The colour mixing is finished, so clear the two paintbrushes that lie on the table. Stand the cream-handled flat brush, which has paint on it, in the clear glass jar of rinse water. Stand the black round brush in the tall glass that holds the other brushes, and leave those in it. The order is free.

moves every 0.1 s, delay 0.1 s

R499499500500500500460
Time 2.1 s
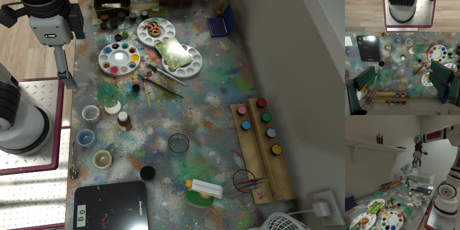C564 R453613332499600500486500599120e367555321

R503504502500500500460
R510513507500500500460
R517522512500500500460
R522529516500501500460
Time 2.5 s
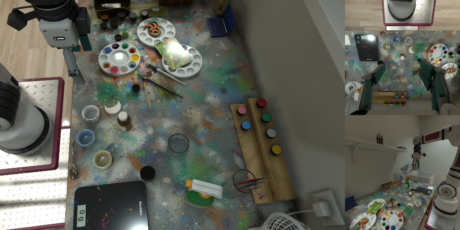C564 R456616334499600500485500599083e369554322

R526533519500504500460
R528535521500507499461
R529534521501508499500
R530533522501509499500
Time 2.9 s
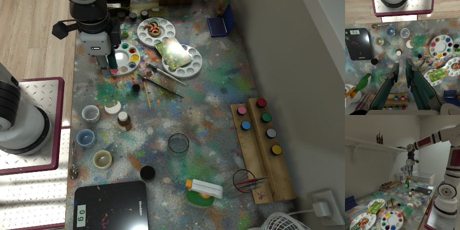C564 R468632343499600499492501600016e383552323

R530533523500510499500
R530533523500510499500
R530533524501510499500
R530532523501510499500
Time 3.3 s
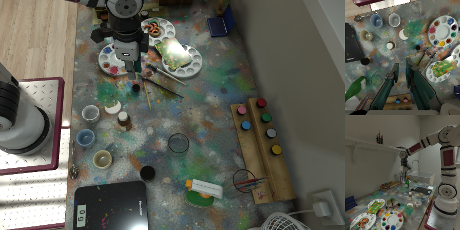C564 R482647352498600499507501600016e403553326

R530532523501509499500
R530533523501509498500
R530533523500510499500
R530532523500510499500
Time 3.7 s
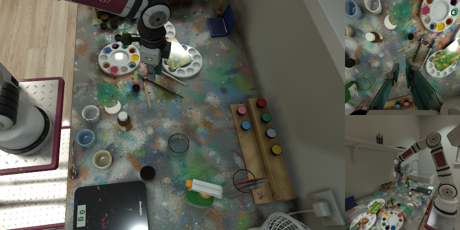C564 R495662362499600500521501598016e423558331

R530533523501510499500
R530534522501510499500
R529533521500509499500
R529535522500509498500
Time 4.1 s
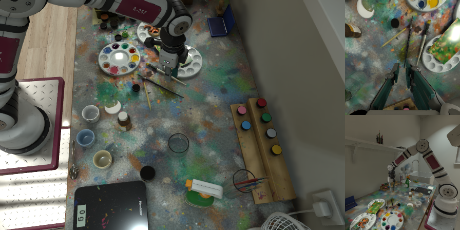C564 R508677372499600500535501594016e441567338

R528534520501509498500
R525533518501508499500
R520529513500507499500
R514522510500505499500
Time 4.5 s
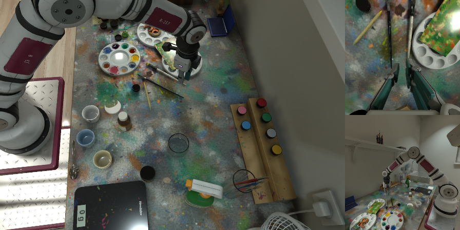C564 R520693380499600500546501589016e455580346

R509512506
hold
hold
hold
